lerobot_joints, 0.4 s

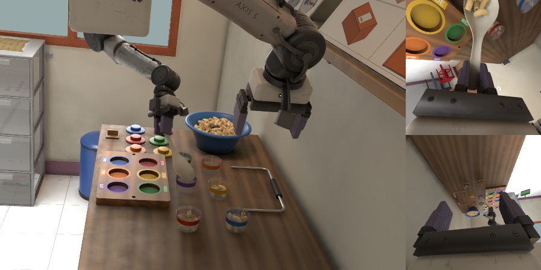R joints 46 113 -70 123 113 -60 -84, 255 -507 472, 2 31 -95, -100 7 0, 94. L joints -9 42 -48 121 52 -55 70, 193 102 194, -8 -64 -76, 48 -69 53, 18. Torso joints 630. Base. Camera -78 -1245 775, 26 88 -39, 96 -23 13
{"right_j1.pos": 46.0, "right_j2.pos": 113.5, "right_j3.pos": -69.9, "right_j4.pos": 122.9, "right_j5.pos": 112.9, "right_j6.pos": -60.3, "right_j7.pos": -83.7, "right_grip.pos": 100, "left_j1.pos": -8.5, "left_j2.pos": 42.4, "left_j3.pos": -47.6, "left_j4.pos": 121.4, "left_j5.pos": 52.1, "left_j6.pos": -54.8, "left_j7.pos": 70.5, "left_grip.pos": 19, "t1.pos": 629.6, "forward.pos": 0.0, "left.pos": 0.0, "turn_left.pos": 0.0}

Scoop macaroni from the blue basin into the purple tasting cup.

{"right_j1.pos": 46.0, "right_j2.pos": 113.5, "right_j3.pos": -69.9, "right_j4.pos": 122.9, "right_j5.pos": 112.8, "right_j6.pos": -60.3, "right_j7.pos": -83.6, "right_grip.pos": 100, "left_j1.pos": -2.8, "left_j2.pos": 45.5, "left_j3.pos": -44.7, "left_j4.pos": 107.0, "left_j5.pos": 93.2, "left_j6.pos": -56.3, "left_j7.pos": 47.1, "left_grip.pos": 0, "t1.pos": 629.6, "forward.pos": 0.0, "left.pos": 0.0, "turn_left.pos": 0.0}
